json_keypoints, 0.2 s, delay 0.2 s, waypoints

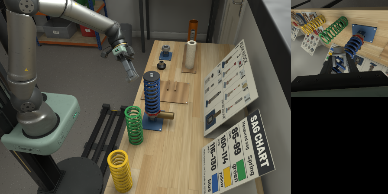R 443 180 238, 51 -61 -61, 14 75 -64, 36. Camera 667 -542 800, -17 72 -68, 98 19 -4
{"arm": {"points": [381.8, 253.4, 311.1, 439.3, 159.3, 256.2, 447.0, 201.4, 220.5]}}

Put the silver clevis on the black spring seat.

{"arm": {"points": [399.7, 261.2, 355.2, 459.7, 162.1, 318.0, 484.5, 190.0, 304.7]}}
